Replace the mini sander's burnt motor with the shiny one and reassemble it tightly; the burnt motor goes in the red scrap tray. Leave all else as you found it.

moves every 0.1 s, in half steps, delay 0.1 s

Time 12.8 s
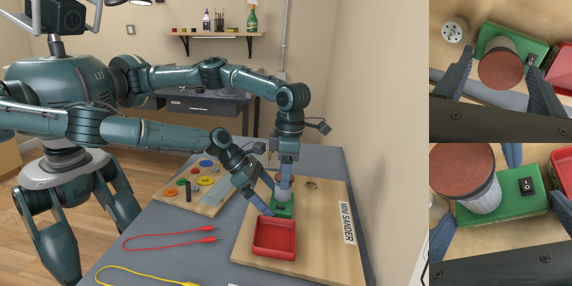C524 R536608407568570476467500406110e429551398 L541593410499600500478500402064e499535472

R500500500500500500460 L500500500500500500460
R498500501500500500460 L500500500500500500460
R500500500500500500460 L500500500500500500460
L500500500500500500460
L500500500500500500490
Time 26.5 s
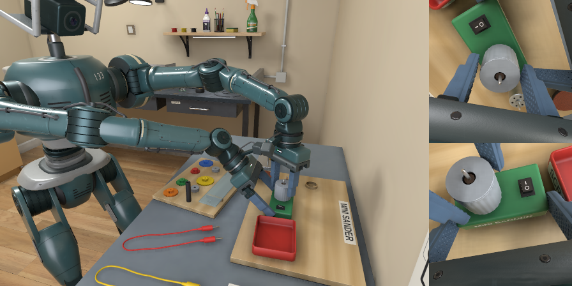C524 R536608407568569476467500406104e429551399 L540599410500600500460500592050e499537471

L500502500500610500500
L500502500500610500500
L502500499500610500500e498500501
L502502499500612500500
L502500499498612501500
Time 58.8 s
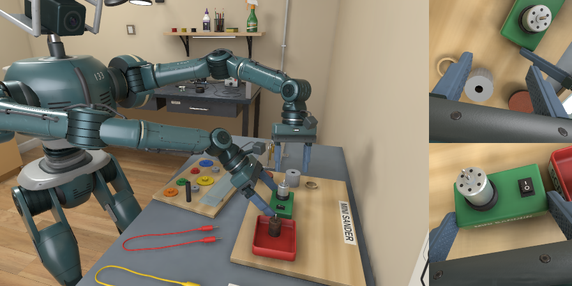C524 R536608407568569476467500406104e429552399 L551594427499598483400499503064e505532495

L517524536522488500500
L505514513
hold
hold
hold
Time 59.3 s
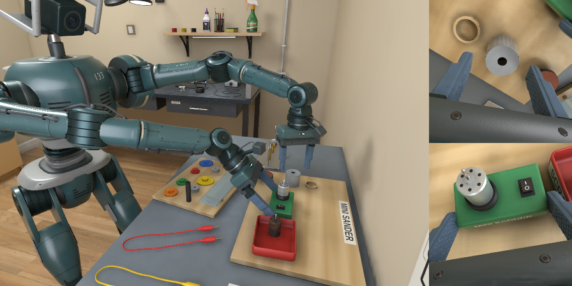C524 R536608407568569476467500406104e429552399 L556598436500600500400500492064e504533490

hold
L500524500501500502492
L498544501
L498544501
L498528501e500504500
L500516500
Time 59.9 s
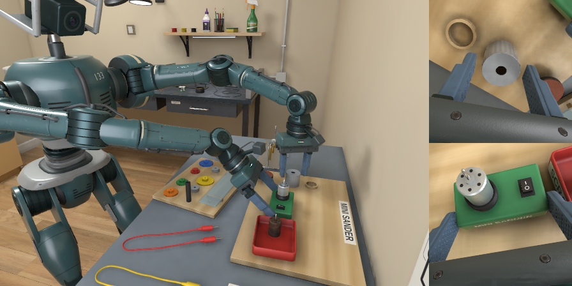C524 R536608407568569476467500406104e429552398 L555605436499600500400499492056e505537490

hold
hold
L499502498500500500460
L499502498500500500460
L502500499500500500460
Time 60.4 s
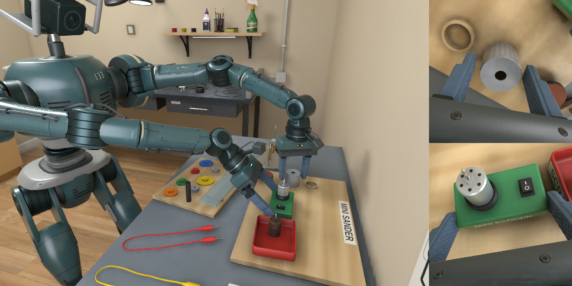C524 R536608407568569476467500406104e429552399 L555607436499600500400499492052e505537489

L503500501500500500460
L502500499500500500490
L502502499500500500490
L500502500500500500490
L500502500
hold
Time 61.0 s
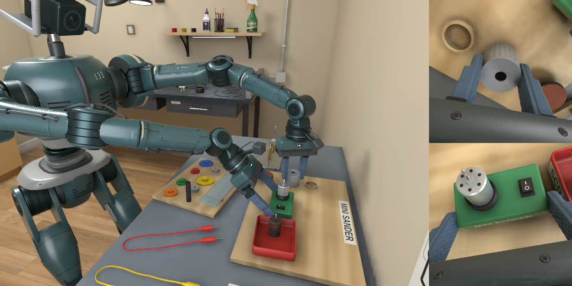C524 R536608407568569476467500406104e429552399 L555607436499600500400500492040e505537489

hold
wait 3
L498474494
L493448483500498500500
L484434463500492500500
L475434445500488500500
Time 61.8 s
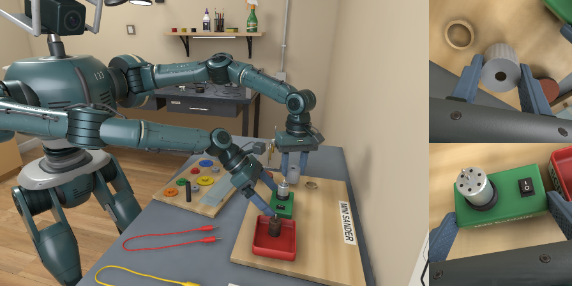C524 R536608407568569476467500406104e429552399 L554601435500600500400500492040e504534489

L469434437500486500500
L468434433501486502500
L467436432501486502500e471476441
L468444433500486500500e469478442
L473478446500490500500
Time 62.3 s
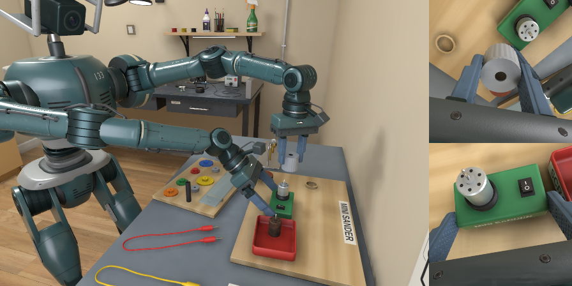C524 R536608407568569476467500406104e429552399 L546583418499600500402499479040e499527477

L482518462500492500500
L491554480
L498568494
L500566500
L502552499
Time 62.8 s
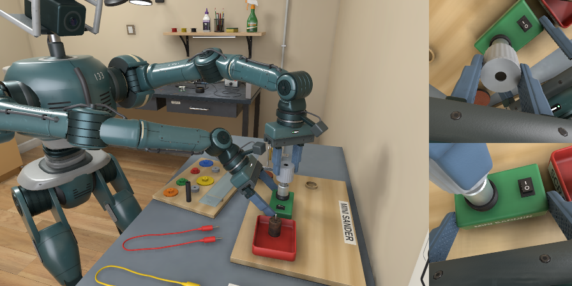C524 R536608407568569476467500406104e429552399 L541590410500600501404500473040e498531471

L502530499
hold
hold
L500500500
hold
L500504500
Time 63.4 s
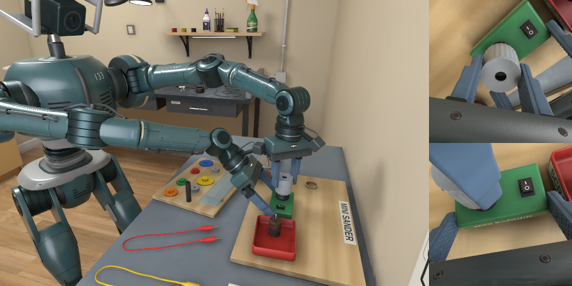C524 R536608407568569476467500406104e429552399 L541595410500600500404500473040e498533471

L501508502
L501512502
L500514500
L500516500
L502516499
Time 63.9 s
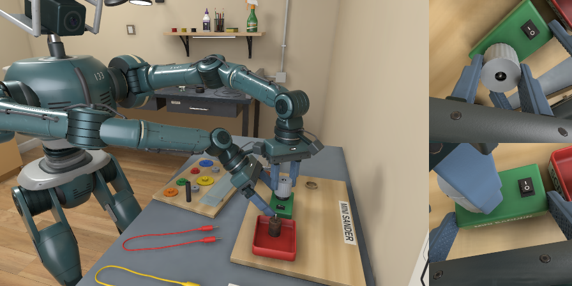C524 R536608407568569476467500406104e429552399 L541597410500600500404500473040e498534471

L502514499
hold
hold
L500506500500518500500e499496498
L500506500500540500500
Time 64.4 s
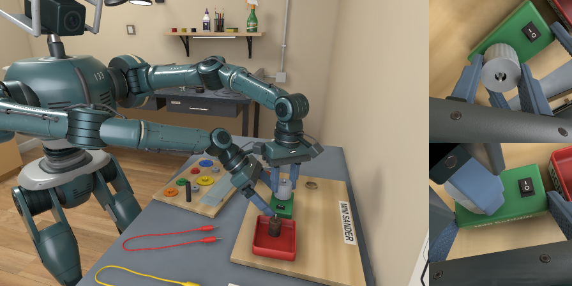C524 R536608407568569476467500406104e429552399 L541599410500600500403500475040e498535471

L500506500500568500500
L500506500500594500500
L500506500500606500500e502504504
L500506500500608500500
L500506500500608500500
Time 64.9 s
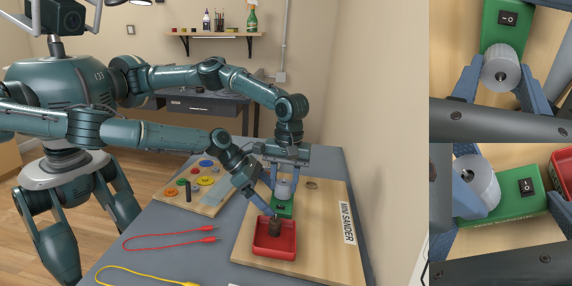C524 R536608407568569476467500406104e429552398 L541599410500600500412500548040e499536471

L500506500500610500500
L500506500498610501500e503506503
L500506500498608501500
L500506500500610500500
L500506500500610500500e500502504
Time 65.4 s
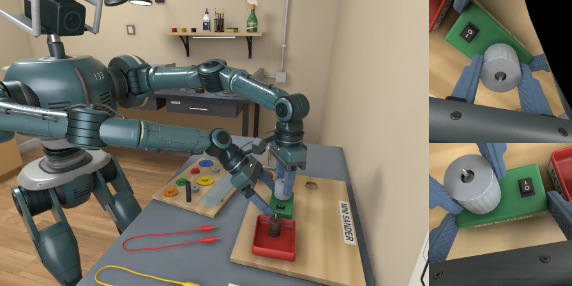C524 R536608407568569476467500406104e429552398 L541599410500600501494499600040e499537471

L500506500498608501500
L500506500498610501500
L500506500498610501500
L501506502498608501500e502502510
L501506502498610501500
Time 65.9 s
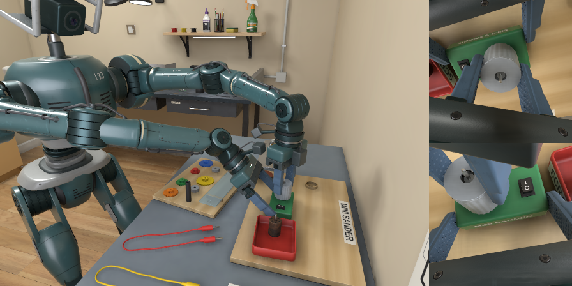C524 R536608407568569476467500406104e429552399 L541599410500600501581500559040e499539472

L501506502498610501500
L501506502498608501500e502502506
L501506502498610501500
L501506502500610500500
L501506502500608500500
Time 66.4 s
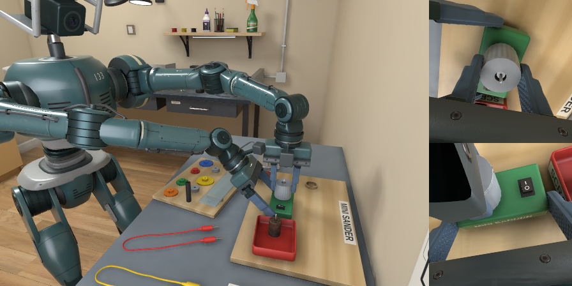C524 R536608407568569476467500406104e429552399 L541599410500600500589500454040e500540472

L501506502500608500500e502502504
L501506502500610500500
L501506502500610500500
L501506502498610501500
L501506502498610501500e502502506
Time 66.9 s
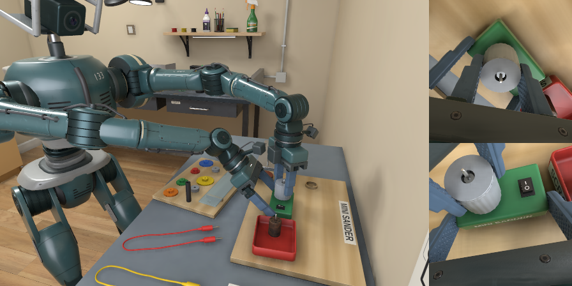C524 R536608407568569476467500406104e429552399 L541599410500600500519500402040e500540472

L501506502498608501500
L503506501498608501500
L502506499498602501500
L500506500498564501500
L500504500498524501500
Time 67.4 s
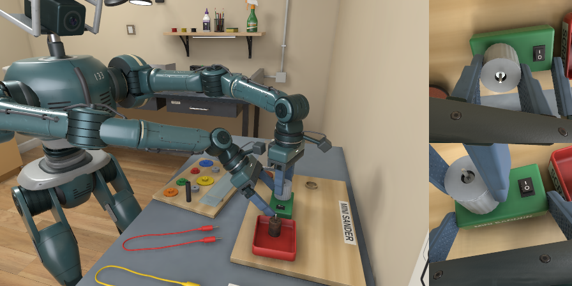C524 R536608407568569476467500406104e429552399 L541599410500600501431500427040e500542472

hold
L502504499498502501500
hold
hold
L500506500498500501510
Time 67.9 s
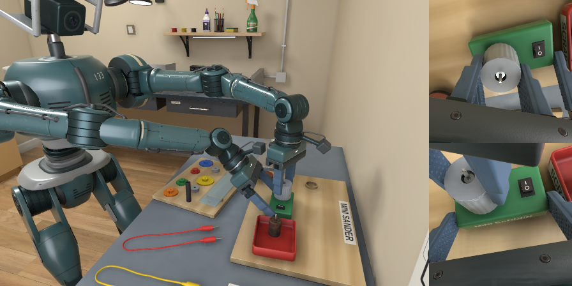C524 R536608407568569476467500406104e429552399 L541599410500600501428500431040e500542472

hold
hold
hold
L502500499500492500500
L502500499500454500500e499492498
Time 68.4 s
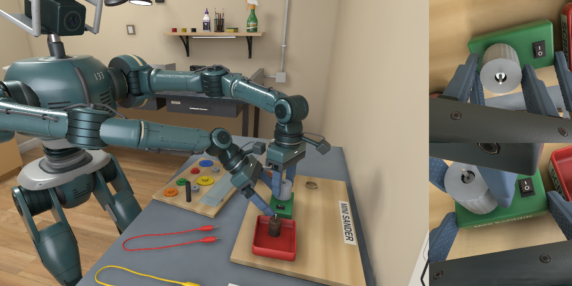C524 R536608407568569476467500406104e429552399 L541600410500600500428500430050e500542473

L502500499500414500500
L502500499501396502500
L502500499501390502500e497494497
L500500500500390500500
L500500500500392500500
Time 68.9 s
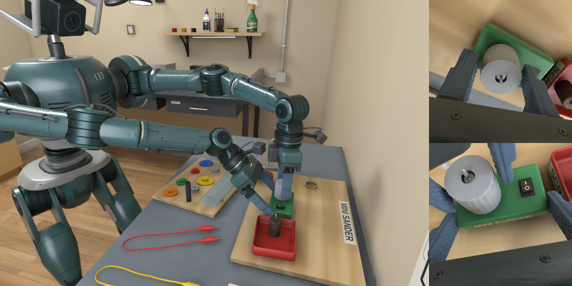C524 R536608407568569476467500406104e429552399 L541600410500600500504500400050e500541472

L503502501501390502500
L502502499501390502500e498492494
L500500500501390502500
L500500500501392502500
L502502499501392502500
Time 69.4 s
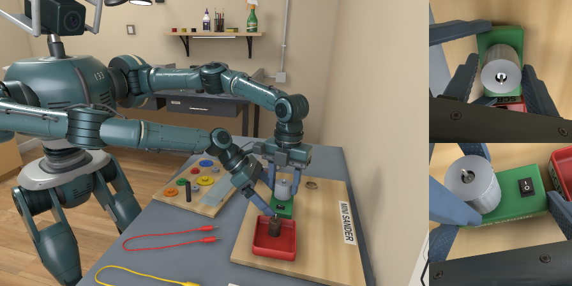C524 R536608407568569476467500406104e429552399 L541599410499600500587500451050e500539473

L502500499502390499500
L500500500502390499500e498490501
L500500500501392502500
L502500499501392502500
L502502499501390502500e497494497
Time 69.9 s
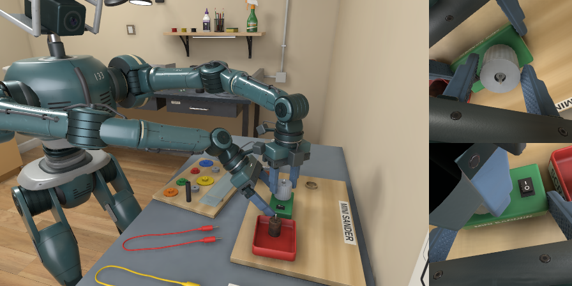C524 R536608407568569476467500406104e429552399 L541599410499600500588500548050e500539472

L500502500500390500500
L500500500500392500500
L502500499500392500500
L502500499501390502500e497494497
L502502499501390502500
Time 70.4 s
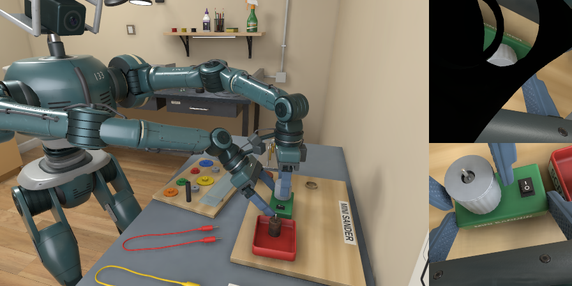C524 R536608407568569476467500406104e429552399 L541599410500600500504500600050e499538472

L502500499500398500500
L500502500500436500500
hold
hold
L502502499500500500460
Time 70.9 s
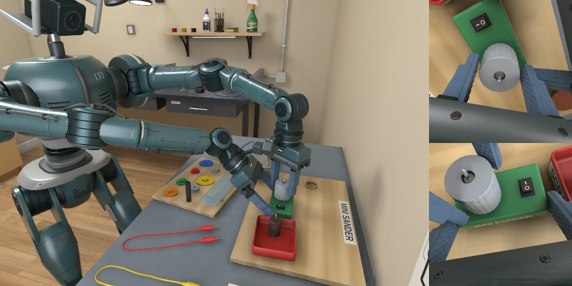C524 R536608407568569476467500406104e429552399 L541599410500600500448500585050e499537472

L502502499500500500460
L502502499500500500460
L500502500501500502460
L500502500501508502490
L500502500500546500490e499496498
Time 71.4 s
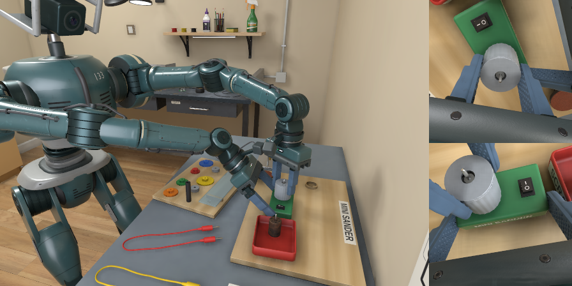C524 R536608407568569476467500406104e429552399 L541599410500600500448500585041e499537472

L500502500500586500490
L500502500500606500500
L500502500500610500500
L500502500500610500500e500502500
L500502500500610500500
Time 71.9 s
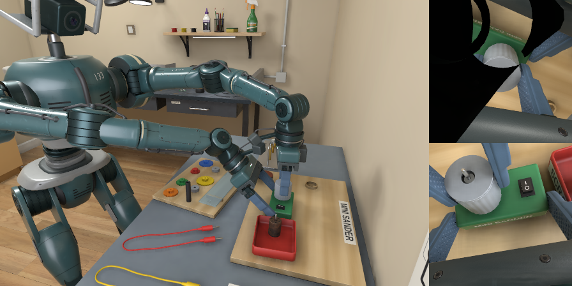C524 R536608407568569476467500406104e429552398 L541599410500600500529500596041e499538472

L500502500499610498500
L500502500498612501500
L500502500498610501500e502500499
L500502500498610501500
L501502502498610501500
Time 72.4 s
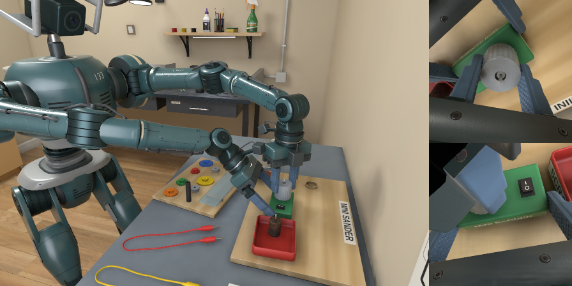C524 R536608407568569476467500406104e429552399 L541599410500600501597500524041e499539472

L501502502498610501500
L501502502500610500500e500500504
L501502502499610498500
L501502502500610500500
L503502501498610501500
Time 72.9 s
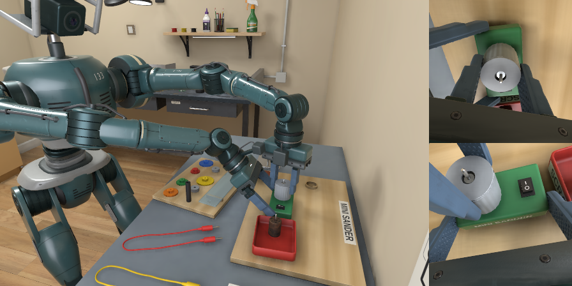C524 R536608407569569476467500406104e429552398 L541599410500600500571500429041e500540472

L503502501498610501500e501500502
L501502502497610499500
L500502500497610499500
L502502499497610499500
L502502499498610501500e500502504
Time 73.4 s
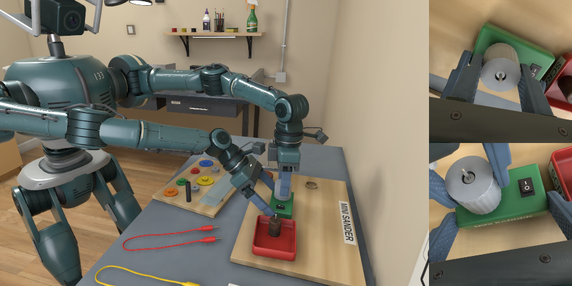C524 R536608407569569476467500406104e429552398 L541599410500600501476501403041e500541472

L502502499498602501500
L500502500498566501500
hold
L500500500498504501500
hold
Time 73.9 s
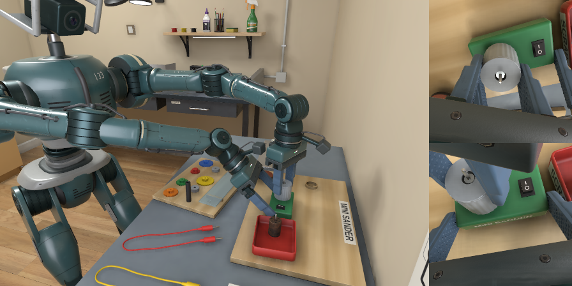C524 R536608407568569476467500406104e429552398 L541599410500600501425501434041e500541472

L500500500498500501510
L500500500498498501509
hold
L502502499
L502502499498492501500
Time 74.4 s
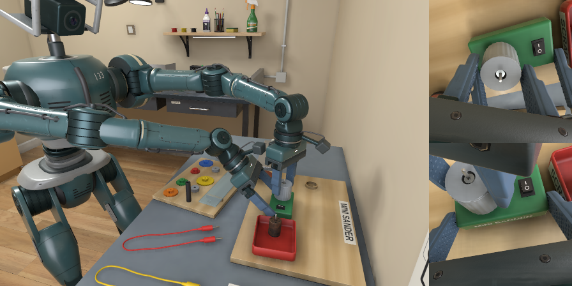C524 R536608407568569476467500406104e429552399 L541599410500600500425500433050e500541473

L502502499500454500500
L502502499501414502500e497494497
L502502499501394502500
L502500499500390500500
L500500500500390500500
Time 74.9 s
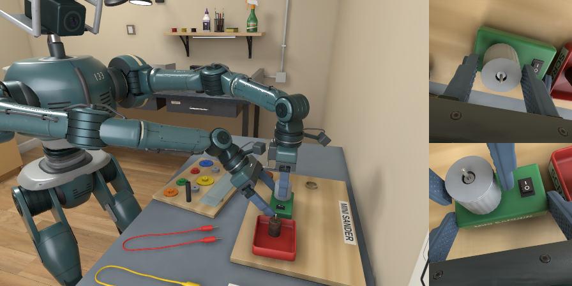C524 R536608407568569476467500406104e429552398 L541599410500600500480500402050e500541473

L500502500501390502500e499496498
L500502500501390502500
L502502499501390502500
L502502499501390502500e497494497
L500502500501390502500
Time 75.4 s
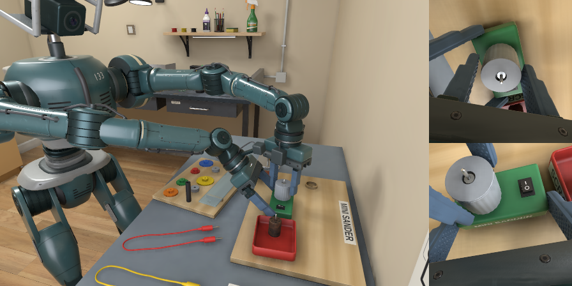C524 R536608407568569476467500406104e429552399 L541599410499600500574501432050e500540473

L502500499500390500500
L502500499500390500500
L500502500501390502500e499494498
L500502500501390502500
L502500499501390502500
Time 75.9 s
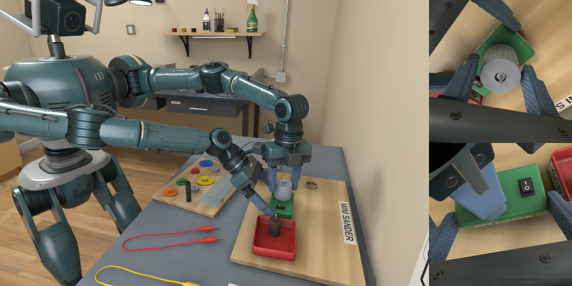C524 R536608407568569476467500406104e429552398 L541599410500600500596500528050e500539473

L502502499501390502500e497494497
L500502500501390502500
L500500500500390500500
L502500499501390502500
L502502499501390502500e498496494
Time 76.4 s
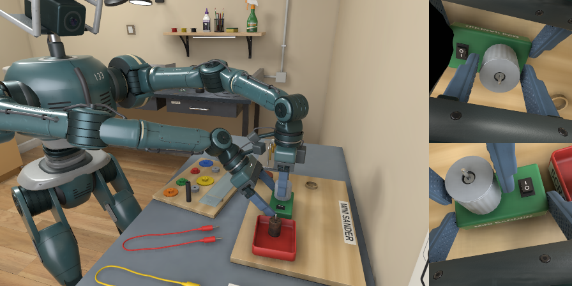C524 R536608407568569476467500406104e429552399 L541599410500600500525500597050e500538473

L500502500501390502500
L500500500500398500500
L502502499500436500500
L502502499
L500502500501496502500
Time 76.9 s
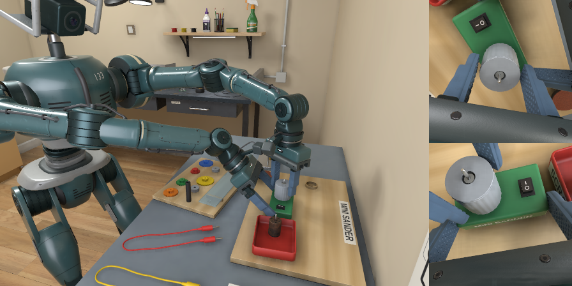C524 R536608407568569476467500406104e429552398 L541599410500600500448500585050e499537472

L500502500500500500460
L502502499500500500460
L503500501500500500460
L501500502500500500460
L501500502500508500490
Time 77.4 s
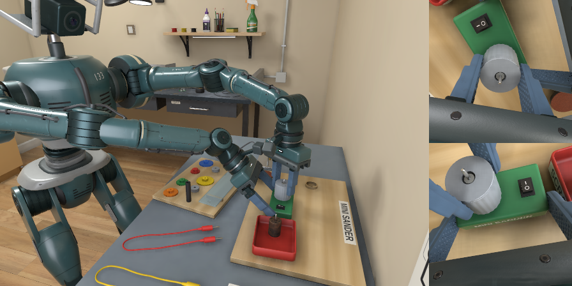C524 R536608407568569476467500406104e429552398 L541599410500600500447500585041e499537472

L501500502502546499490e500496494
L501500502500588500490
L501500502500608500500
L503502501500610500500e499504498
L503502501500610500500
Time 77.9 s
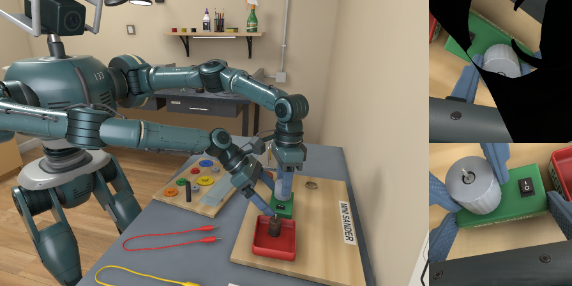C524 R536608407568569476467500406104e429552398 L541599410499600500509500600041e499538472

L502500499499610498500
L502500499499610498500
L502500499497610499500e503502503
L502500499498610501500
L502500499498612501500
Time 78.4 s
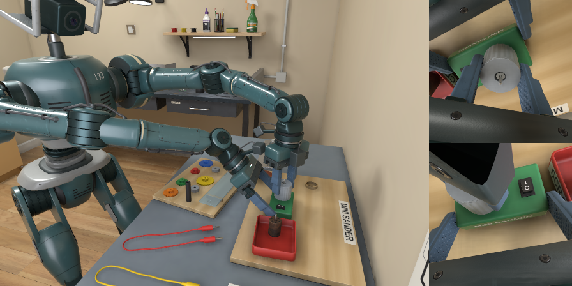C524 R536608407568569476467500406104e429552398 L541599410500600500590500544041e500539472

L500500500497610499500e504500505
L500500500497610499500
L500500500500610500500
L500500500500610500500e502504499
L500500500500610500500
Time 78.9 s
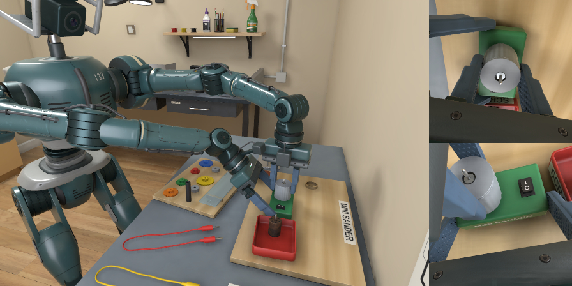C524 R536608407568569476467500406104e429552398 L541600410500600500584500446041e500540473

L500500500500612500500e499496498
L500500500498610501500
L500500500498610501500
L500500500498610501500
L500500500498612501500
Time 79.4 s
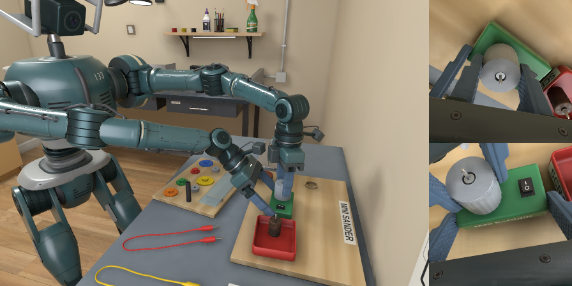C524 R536608407568569476467500406104e429552398 L541600410500600501496501400041e500541472

L500500500498610501500e500498504
L500500500498604501500
L500500500498564501500
L500500500498522501500
L500500500498504501500
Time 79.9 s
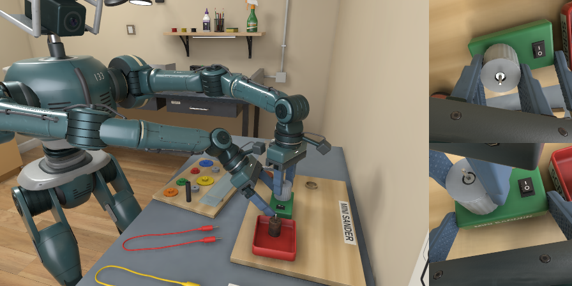C524 R536608407568569476467500406104e429552398 L541600410500600501425501434041e500541472

hold
hold
L500500500498498501510
hold
hold
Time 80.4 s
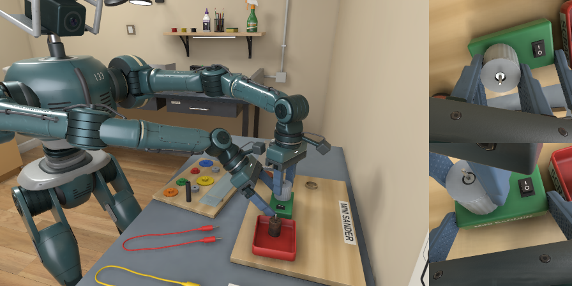C524 R536608407568569476467500406104e429552398 L541600410500600501425501434045e500541472

L500502500498500501500
L502502499498492501500
L502502499500456500500
L500502500501418502500
L500502500501400502500e498494501
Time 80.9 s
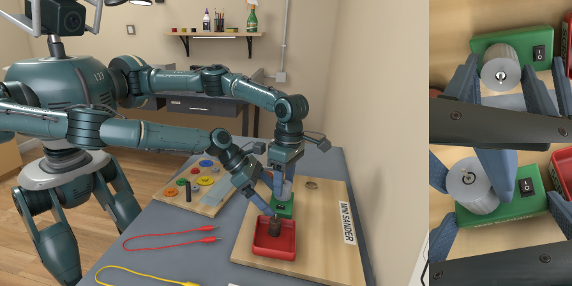C524 R536608407568569476467500406104e429552398 L541600410500600500442500419051e500541473

L503502501501396502500
L502500499500396500500
L500502500500396500500
L500502500501396502500e498492496
L502502499501396502500
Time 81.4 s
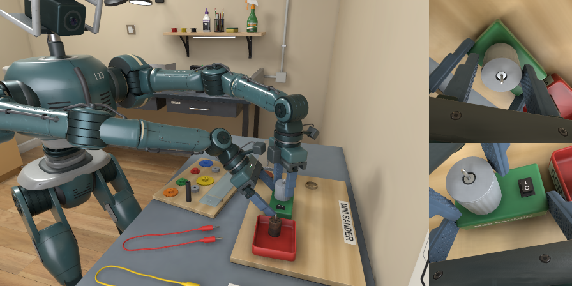C524 R536608407568569476467500406104e429552399 L541600410500600500534500406051e500541473

L501500497501394502500
L500500500501396502500
L500502500501396502500
L502502499500396500500e501494497
L502502499502396499500
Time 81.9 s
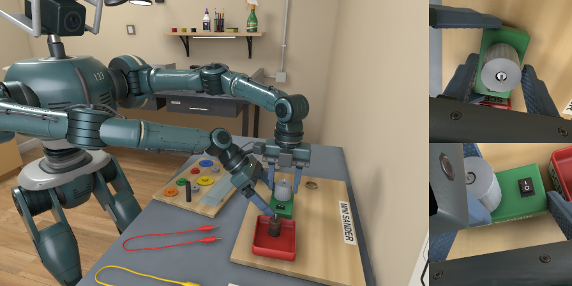C524 R536608407568569476467500406104e429552398 L541600410499600500597501476051e500540473

L500500500501396502500
L500502500501396502500e497494499
L502502499501396502500
L502500499500396500500
L500502500500396500500
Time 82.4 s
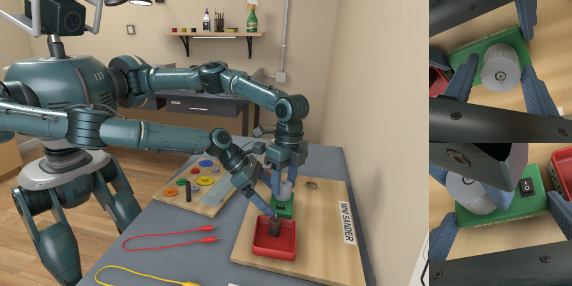C524 R536608407568569476467500406104e429552399 L541600410500600500568500574051e500539472

L500500500501396502500e497492499
L502502499501396502500
L502502499500396500500
L500502500500402500500
L502500499501438502500e496492495
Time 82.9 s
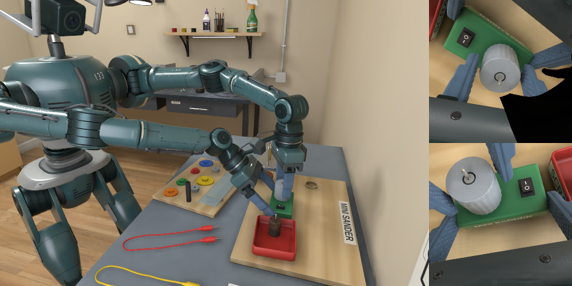C524 R536608407568569476467500406104e429552399 L541600410500600500487500599051e499538472

hold
L502500499500498500500
L501502502500500500460
L500502500500500500460
L502502499500500500460
